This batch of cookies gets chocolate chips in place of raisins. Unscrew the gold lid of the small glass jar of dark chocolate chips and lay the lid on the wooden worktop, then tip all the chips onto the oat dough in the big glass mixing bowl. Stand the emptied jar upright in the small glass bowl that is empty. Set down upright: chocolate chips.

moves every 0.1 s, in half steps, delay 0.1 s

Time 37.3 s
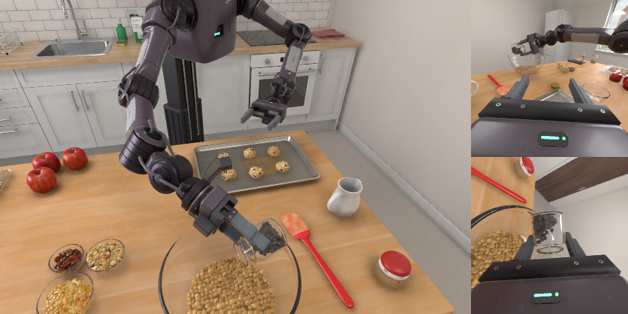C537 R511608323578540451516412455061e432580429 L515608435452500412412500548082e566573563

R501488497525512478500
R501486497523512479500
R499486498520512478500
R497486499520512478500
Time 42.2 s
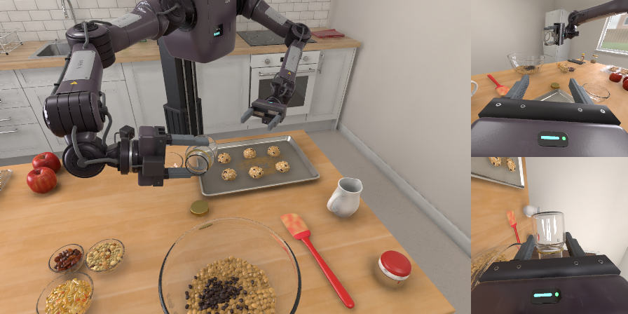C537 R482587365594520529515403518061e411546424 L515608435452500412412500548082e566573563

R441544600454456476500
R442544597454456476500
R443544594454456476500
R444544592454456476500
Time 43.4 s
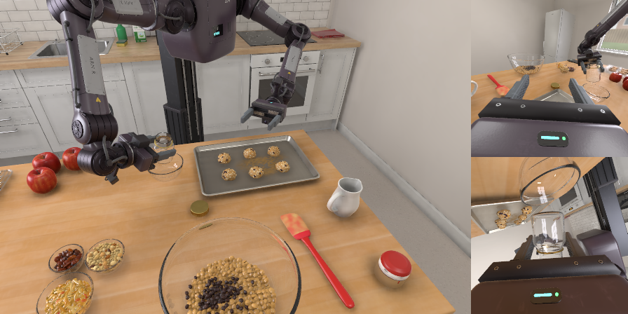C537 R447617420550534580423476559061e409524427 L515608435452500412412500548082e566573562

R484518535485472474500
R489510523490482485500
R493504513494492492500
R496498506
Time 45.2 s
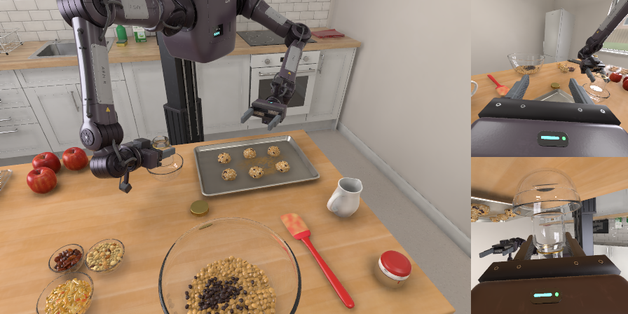C537 R443626428538536585409500541061e416526423 L515608435452500412412500548082e566573562

R497544504
R499534503498500501500
R500522504
R500512504
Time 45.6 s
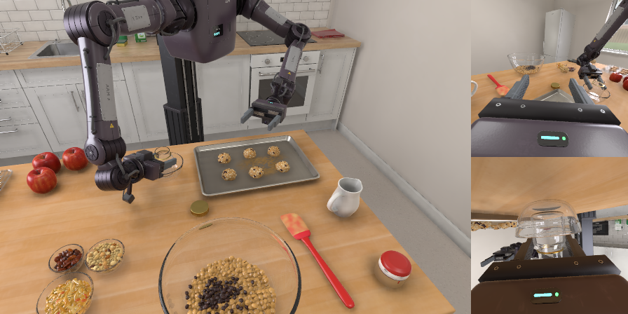C537 R443636427538536585409500541061e417535421 L515608435452500412412500548082e566573562

R498504505
hold
R499498503
hold
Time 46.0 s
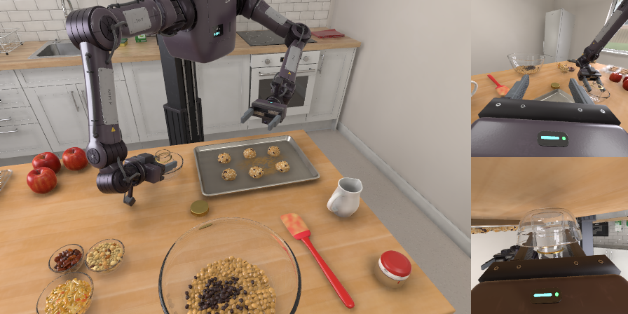C537 R443638428538536585409500541061e417537421 L515608435452500412412500548082e566573562

hold
R499498503500500500510
hold
hold
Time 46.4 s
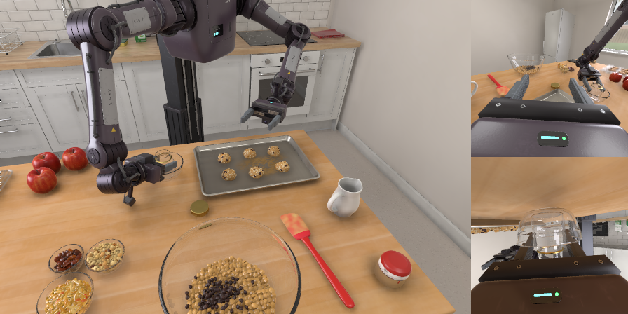C537 R443638427538536585409500541061e417537421 L515608435452500412412500548082e566573562

hold
R500496504
R499490503
R498482501
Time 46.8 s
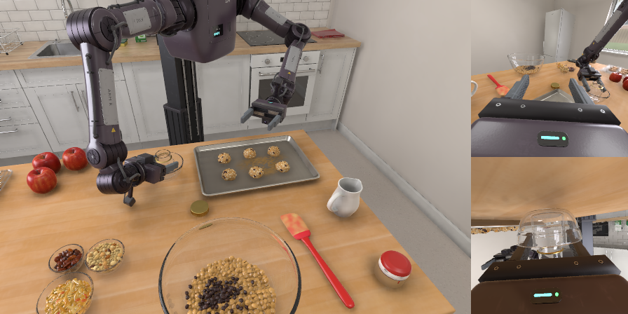C537 R443638427538536585409500541070e417537421 L515608435452500412412500548082e566573562

R496466497
R493452495e492474506
R491436487e489468510
R486426480e484462513
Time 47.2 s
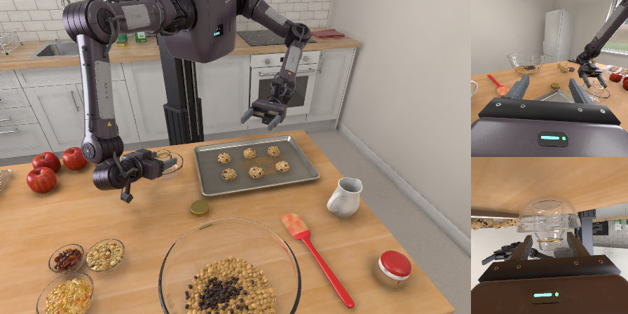C537 R443632426538536585409500541071e416532422 L515608435452500412412500548082e566573562

R485426476e480464514
R485432476
R488448481
R493466490
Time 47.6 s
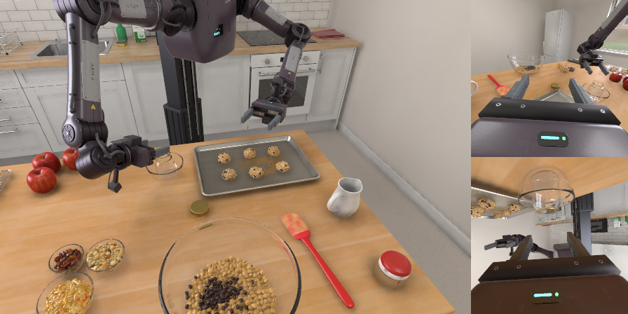C537 R440617420538536585409500541071e413523425 L515608435452500412412500548082e566573562

R496484497
R498494501
hold
hold
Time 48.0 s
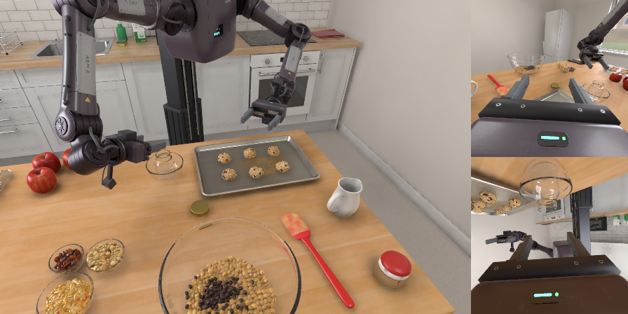C537 R439613418538536585409500541071e412521426 L515608435452500412412500548082e566573562

hold
hold
hold
hold
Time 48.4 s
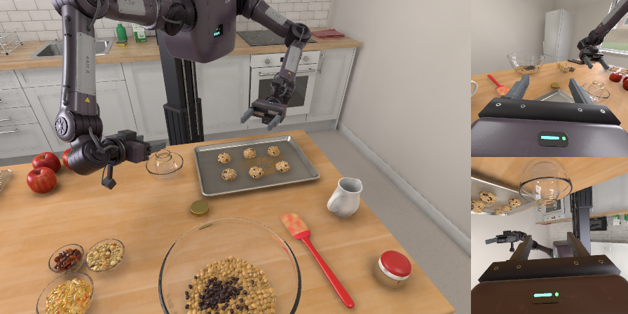C537 R439613418538536585409500541071e412521426 L515608435452500412412500548082e566573562

hold
hold
hold
hold
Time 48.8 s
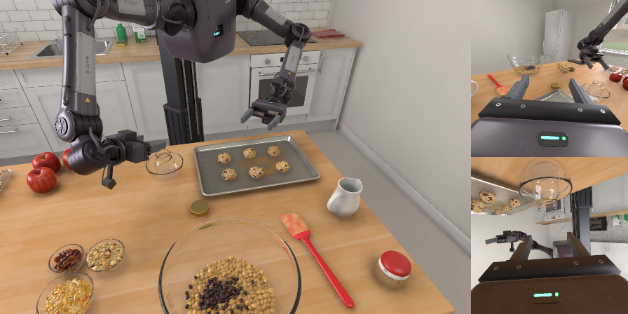C537 R439613418538536585409500541071e412521426 L515608435452500412412500548082e566573562

done
